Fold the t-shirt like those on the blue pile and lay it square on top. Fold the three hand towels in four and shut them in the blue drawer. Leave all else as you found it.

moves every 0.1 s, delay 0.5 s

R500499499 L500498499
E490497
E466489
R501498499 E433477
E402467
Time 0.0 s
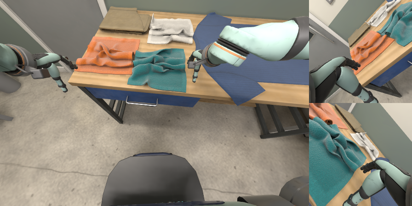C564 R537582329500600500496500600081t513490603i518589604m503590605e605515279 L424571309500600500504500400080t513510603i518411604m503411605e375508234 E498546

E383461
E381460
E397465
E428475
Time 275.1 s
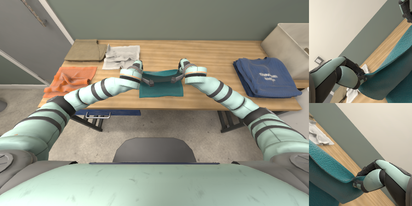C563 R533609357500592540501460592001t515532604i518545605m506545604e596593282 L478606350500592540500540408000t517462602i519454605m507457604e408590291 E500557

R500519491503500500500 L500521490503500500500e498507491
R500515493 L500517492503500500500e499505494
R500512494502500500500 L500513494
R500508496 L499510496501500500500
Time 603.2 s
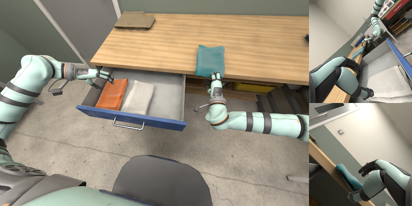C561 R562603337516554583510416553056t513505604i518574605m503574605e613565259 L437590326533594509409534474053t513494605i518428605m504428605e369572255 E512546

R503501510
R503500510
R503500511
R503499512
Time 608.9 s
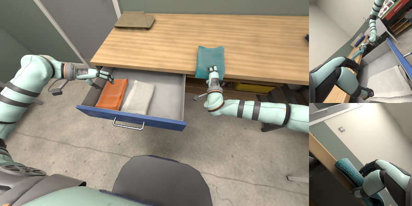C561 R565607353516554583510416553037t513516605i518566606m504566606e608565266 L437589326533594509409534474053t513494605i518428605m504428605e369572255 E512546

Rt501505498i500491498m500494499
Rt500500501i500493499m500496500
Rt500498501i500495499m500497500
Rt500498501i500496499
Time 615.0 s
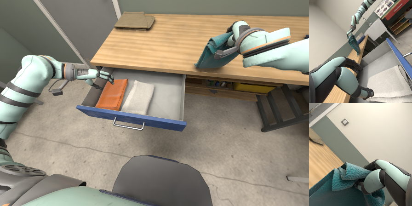C561 R563560352511581557516442580007t511533603i517552605m504554605e613527261 L437590326533594509409534475053t513494605i518428605m504428605e369572255 E512546

R477492492498500501500
R474494492m501486494e485491514
R472496493498500500500
R471498493498500500500
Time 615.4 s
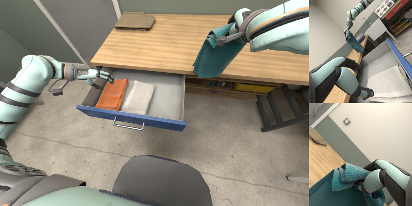C561 R559553350510586551516448584007t511533603i517552605m503554605e611522262 L437590326533594509409534474053t513494605i518428605m504428605e369572255 E512546

R470500494t507534479
R470501496499500501500
R470502498
R470503498
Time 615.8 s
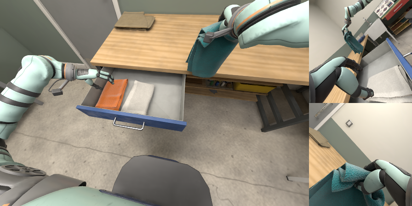C561 R548551347509587549517450585007t511533603i517552605m504553605e606518266 L437590326532594509409534474053t513494605i518428605m504428605e369572255 E512546

R471503499500500500500e475499515
R473503500e474497513
R476503501e477501512
R479503501e480505511
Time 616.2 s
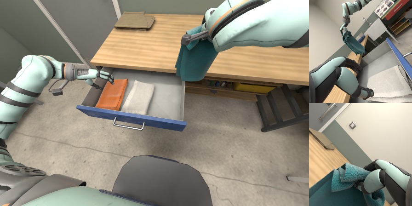C561 R534552345509588547517452586007t511533603i517552605m504553605e597516273 L437590326532594509409534474053t513494605i518428605m504428605e369572255 E512546

R482503501e483505509
R485501500e485501506
R487501499
R490500499
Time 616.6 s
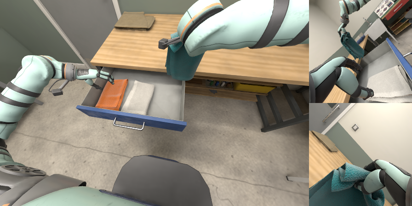C561 R522554345509588547517452586007t511533603i517552605m504553605e586515280 L437590326532594509409534474053t513494605i518428605m504428605e369572255 E512546

R495500499
hold
R501498499
hold
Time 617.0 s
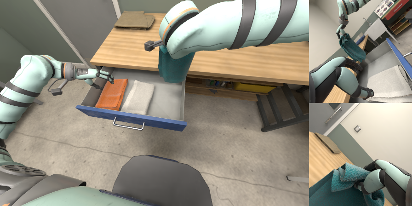C561 R514555346509588547517452586007t511533603i517552605m504553605e578516283 L437590326533594509409534475053t513494605i518428605m504428605e369572255 E512546

hold
hold
hold
hold
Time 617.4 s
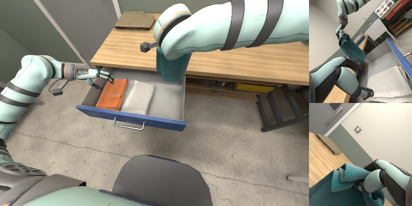C561 R511556346509588547517452586007t511533603i517552605m504553605e575516284 L437590326533594509409534474053t513494605i518428605m504428605e369572255 E512546

hold
hold
hold
hold
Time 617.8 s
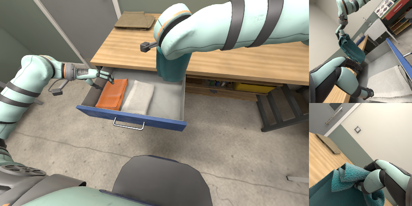C561 R511556347509588547517452586007t511533603i517552605m504553605e575516284 L437590326533594509409534475053t513494605i518428605m504428605e369572255 E512546

hold
hold
hold
hold
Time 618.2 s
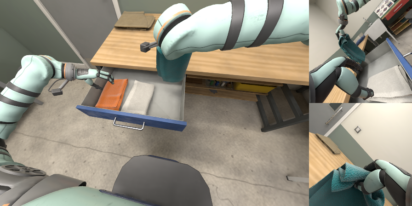C561 R511556346509588547517452586007t511533603i517552605m504553605e575516284 L437590326533594509409534474053t513494605i518428605m504428605e369572255 E512546

hold
hold
hold
hold
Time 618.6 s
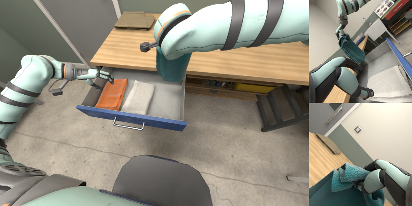C561 R511556347509588547517452586007t511533603i517552605m504553605e575516284 L437590326533594509409534474053t513494605i518428605m504428605e369572255 E512546

hold
R501503500
R501508501
R501512502
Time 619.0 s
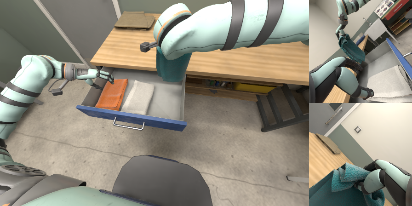C561 R511556347509588547517452586007t511533603i517552605m504553605e575516284 L437590326533594509409534474053t513494605i518428605m504428605e369572255 E512546

R501515503
R501517504
R502519504
R502522506
R502524508
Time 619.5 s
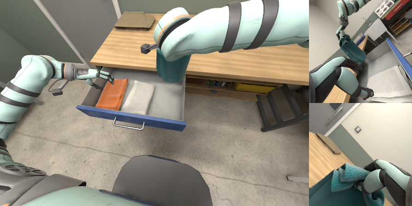C561 R511558347509588547517452586007t511533603i517552605m504553605e575517285 L437590326533594509409534474053t513494605i518428605m504428605e369572255 E512546

R502525509501500500500e495516505
R503525509503500499500
R503524506503500499500
R502522501503500500500
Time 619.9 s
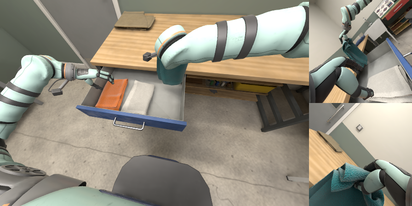C561 R512566349509588547517452586007t511533603i517552605m504553605e574523286 L437590326533594509409534474053t513494605i518428605m504428605e369572255 E512546

R499522491502500500500
R497521483
R496520478499500500500e497511501
R496518476497500501500e497509501
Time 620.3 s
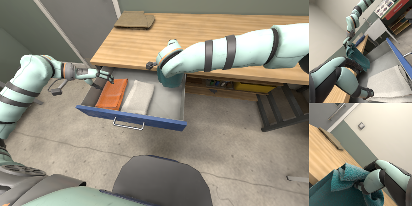C561 R512578354510587548517451585007t511533603i517552605m504553605e573530288 L437589325533594509409534474053t513494605i518428605m504428605e369572255 E512546

R497514478496500501500e499508500
R498513482495500501500e499508500
R498511485495500501500e498506500
R498510487494500501500
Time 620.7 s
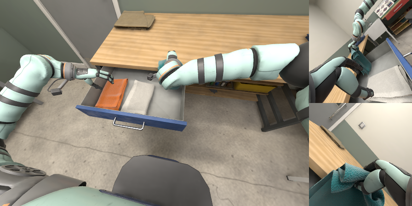C561 R512588351510585551516448584007t511533603i517552605m504553605e572538289 L437589325533594509409534474053t513494605i518428605m504428605e369572254 E512546

R498510488494500501500
R499510488494500501500
R499510488493500501500
R498510488493500501500
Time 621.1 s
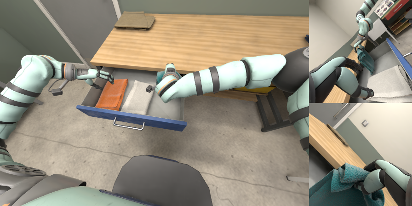C561 R510596342509588546517453587007t511533603i517552605m504553605e571542290 L437590326533594509409534475053t513494605i518428605m504428605e369572255 E512546

R498511487493500502500
R498512487494500502500
R499512487494500501500
R499513487493500501500
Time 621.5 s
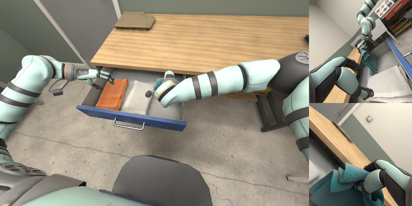C561 R509602337508592538517461590007t510532603i517551604m504553605e571544290 L437590326533594509409534474053t513494605i518428605m504428605e369572255 E512546

R498513487493500502500e498505501
R498512488493500502500i500477489
R498512489493500501500t508536478
R499512489493500501500
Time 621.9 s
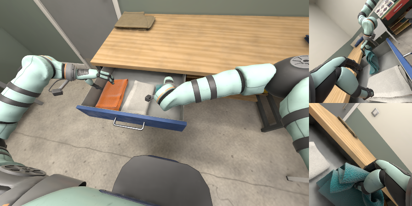C561 R508608332506595529518470594007t510532603i517551604m504553604e571547290 L437590326533594509409534475053t513494605i518428605m504428605e369572255 E512546

R499512488494500501500m500487495
R499512489494500502500
R499512489493500502500
R499512489493500501500
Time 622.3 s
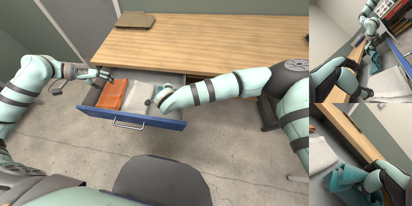C561 R507614326504598519519480596007t510531603i517550604m504552604e571549290 L437589326533594509409534474053t513494605i518428605m504428605e369572255 E512546

R498511490493500501500
R499509491494500501500
R499508491494500501500i499478489
R499508491494501502500
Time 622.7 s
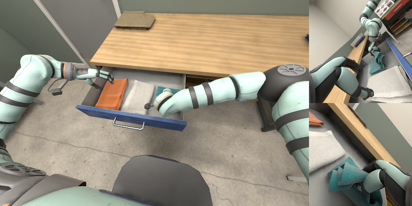C561 R506620321502600510519490598007t511531604i517550604m504552604e571552289 L437589326533594509409534474053t513494605i518428605m504428605e369572255 E512546

R499506492495500501500
R499505493496500501500t507538477m500487495
R500504494497500501500
R500503496498500501500
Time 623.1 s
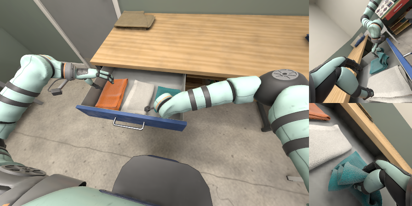C561 R505626317500600500519500598007t511530604i517549604m504551604e571555289 L437589326533594509409534474053t513494605i518428605m504428605e369572255 E512546

Rt507539476
R501499498499500500500
hold
R500498499
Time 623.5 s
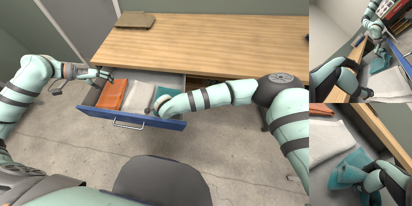C561 R504630313499600492519508598007t511530604i518549604m504551604e571558288 L437589326533594509409534474053t513494605i518428605m504428605e369572255 E512546

hold
hold
hold
R501498500t507538478m499488495
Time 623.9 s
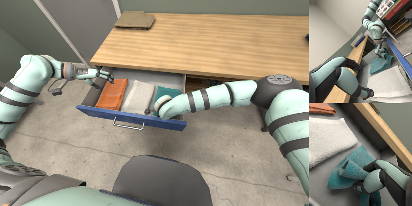C561 R504631312498599490519510598007t511530604i518549604m505550604e571559288 L437589326533594509409534474053t513494605i518428605m504428605e369572255 E512546

R501498501t505531485i498484493m499491497
R501498501499500500500t503512496i499495499m499497500
R501498501t502497500i500505501m500504501
R501499502499500501500i502503501m500502501
R501499502499500501500t503493500i501509501m500508501
R501498501499500500500t502497499i501504500m500503500
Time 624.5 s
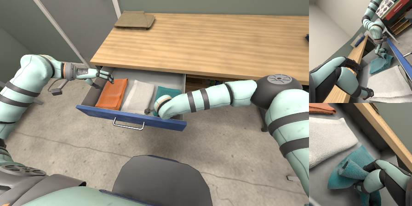C561 R504631313498599490519510598007t511529604i518549604m504550604e571558288 L437589326533594509409534474053t513494605i518428605m504428605e369572255 E512546

R501498501499500500500t502492499i501509500m501508500
R501499502499500500500t501497499i500502500m500501500
R501499502499500500500t500494500i500505500m500506500
R501498501499500501500t499498500i499502500m500503500
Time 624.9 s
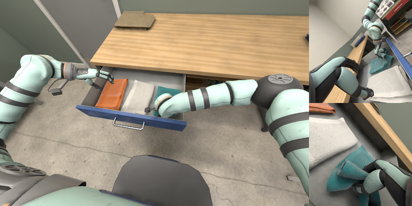C561 R504631314498599489519512597015t512525605i517553605m503553605e571558288 L437589326533594509409534474053t513494605i518428605m504428605e369572255 E512546

R501499501499500501500t499493501i500507500m500508500
R501499502499500500500t499498500i500502500m500502500
R501499502499500500500t500493500i500507500m500507500
R501499502499500501500t500499500i500502500m500501500
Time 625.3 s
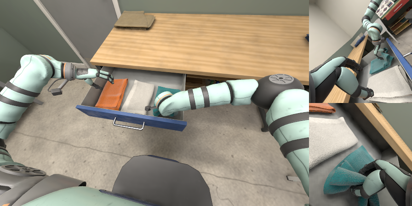C561 R505631315498599487519513597028t514519604i518560605m504559605e571558288 L437589326533594509409534474053t513494605i518428605m504428605e369572255 E512546

R501499501499500501500t500493500i500507500m500507500
R501499501499500500500t500498500i500502500m500501500
R501499502499500500500t500493500i500507500m500507500
R501499502499500500500t500498500i500501500m500502500
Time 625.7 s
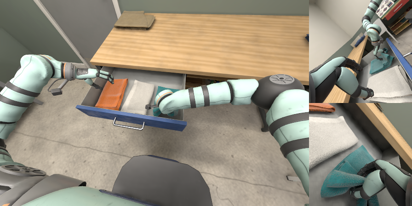C561 R505631316497599485519515597038t513514605i518564605m503565605e572558288 L437589326533594509409534474053t513494605i518428605m504428605e369572255 E512546

R502500501499500500500t500493500i500506500m500507500
Rt500498500i500502500m500502500
R501499500499500501500t500493500i500507500m500507500
Rt500489500i500511500m500511500
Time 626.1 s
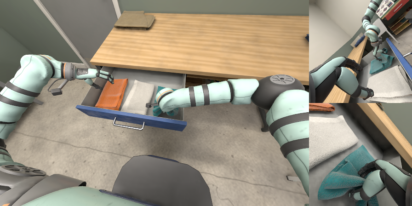C561 R505631317497598483519517597048t513509604i518570605m503569605e572559288 L437589326533594509409534474053t513494605i518428605m504428605e369572255 E512546

Rt500487499i500512499m500513499
Rt500491499i500509499m500509500
hold
hold
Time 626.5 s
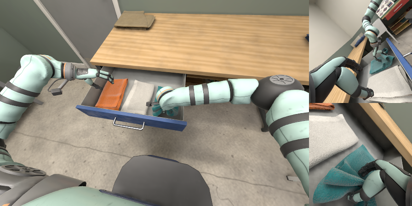C561 R505632318497598482519519596058t513504605i518574605m503575606e572559288 L437589326533594509409534474053t513494605i518428605m504428605e369572255 E512546

hold
hold
hold
R501500500
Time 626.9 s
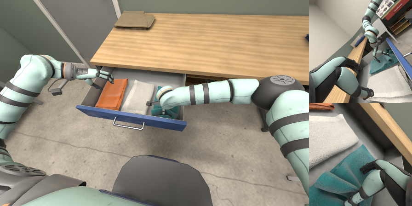C561 R505632318496598481519520596081t513492604i518586605m503586605e572559288 L437589326533594509409534474053t513494605i518428605m504428605e369572255 E512546

R501502500
R501502499
R501502499
Rm500501499
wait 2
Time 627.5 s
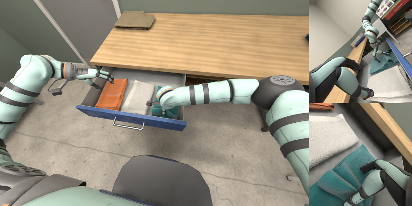C561 R505632318496598481519520596081t513491604i518588605m503588606e572559288 L437589326533594509409534474053t513494605i518428605m504428605e369572255 E512546

R500500499
R500502499
R501503499i499499500
R501503499
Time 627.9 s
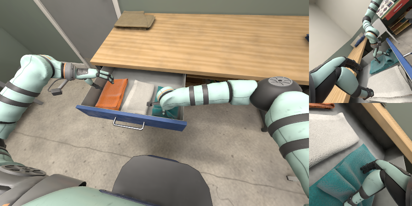C561 R505633318496598481519520596081t513491604i518588605m503588605e572560288 L437589326533594509409534474053t513494605i518428605m504428605e369572255 E512546

hold
hold
Rm500502501
R501501499499500500500
R501501500
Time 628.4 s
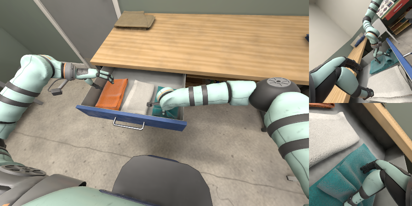C561 R505634318496598481519519596081t513491604i518588605m503587605e572561288 L437589326533594509409534475053t513494605i518428605m504428605e369572255 E512546

R501501502498500500500m501503500
R502501505e497498501
R503501507m501504500
R503501507m500505500
R502501507
R502501508i500500499m500506500
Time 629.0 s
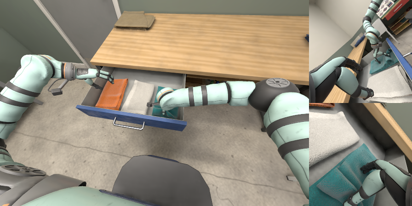C561 R505634319496598481519519596081t513491604i518587605m503586605e572561288 L437589326533594509409534475053t513494605i518428605m504428605e369572255 E512546

R502501508
R503501507i500499500
R503501507i500497501m500505499
R502501507i500495502m500505499
